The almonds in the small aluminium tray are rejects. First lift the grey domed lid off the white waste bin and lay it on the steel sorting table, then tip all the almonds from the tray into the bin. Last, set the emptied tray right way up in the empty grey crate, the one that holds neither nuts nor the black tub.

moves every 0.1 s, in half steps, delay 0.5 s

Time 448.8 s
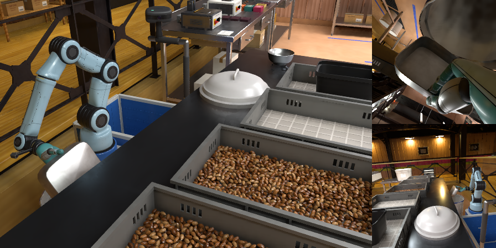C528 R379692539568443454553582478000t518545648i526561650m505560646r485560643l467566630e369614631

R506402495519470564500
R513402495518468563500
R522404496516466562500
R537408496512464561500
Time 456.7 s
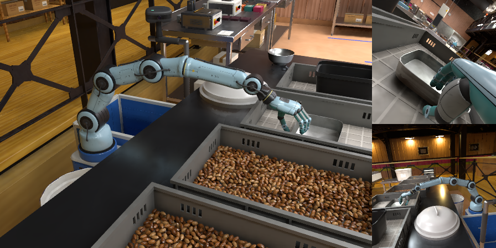C528 R614685575529595489588469464055t518520648i525591649m505593649r485589645l468593630e466634621

hold
hold
R501498498
hold
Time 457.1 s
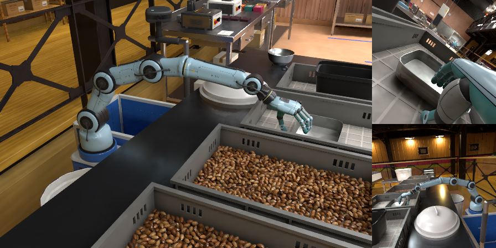C528 R614685575529595489588469464070t518512648i525599649m505600649r485600645l467603630e466634621

R503498499
R503498499
R503494499
R500478500
R496456502
R489424502
R481398504498502496500
R464380500493508488500
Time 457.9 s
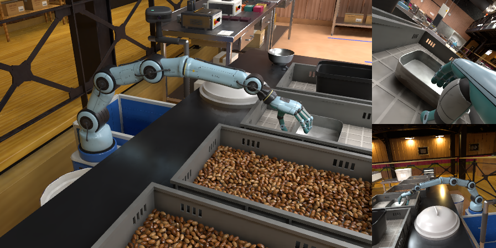C528 R615684575529595489588469464070t518512648i525599649m505600649r485600645l467603630e466634621

R449370497489512480500
R435370492486516474500
R429380490484518470500
R434396491485518473500
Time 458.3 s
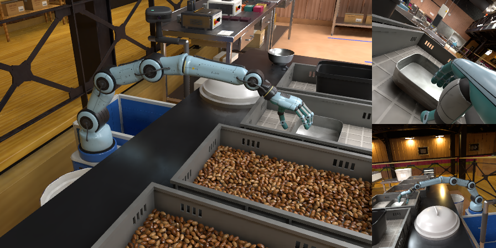C528 R614676575529595488588468464070t518512648i525599649m505600649r485600645l467603630e464630621

R442414492487516477500
R458438493490512483500
R472456495493508488500
R487476498
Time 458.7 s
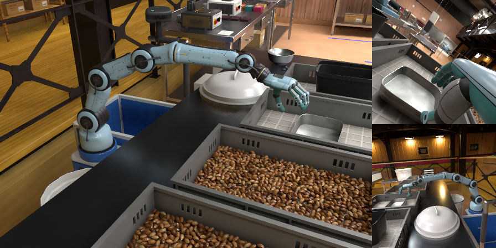C528 R605653574540589480580455460070t518512648i525599649m505600649r485600645l467603630e450620626

R494490498
hold
hold
hold
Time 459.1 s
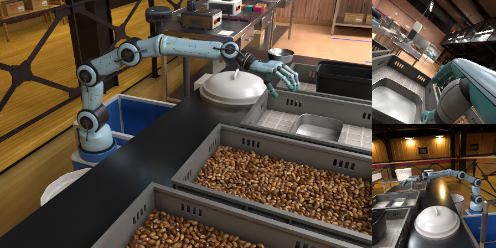C528 R596638572550581469569441458070t518512648i525599649m505600649r485600645l467603630e440618630

hold
hold
hold
hold
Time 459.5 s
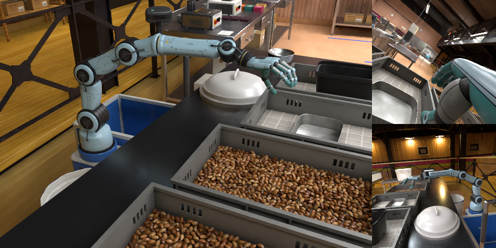C528 R595636571551580468568440457070t518512648i525599649m505600649r485600645l467603630e439618630

hold
hold
hold
hold
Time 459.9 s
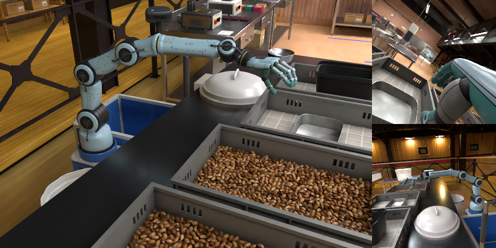C528 R595636571551580468568440457070t518512648i525599649m505600649r485600645l467603630e439618630

hold
hold
hold
hold
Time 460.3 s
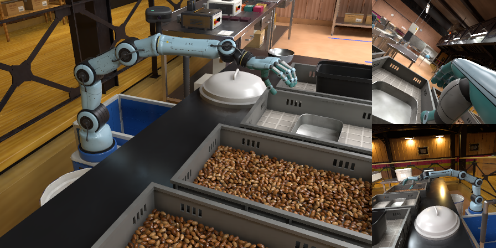C528 R595636571551580468568440457070t518512648i525599649m505600649r485600645l467603630e439618630

done
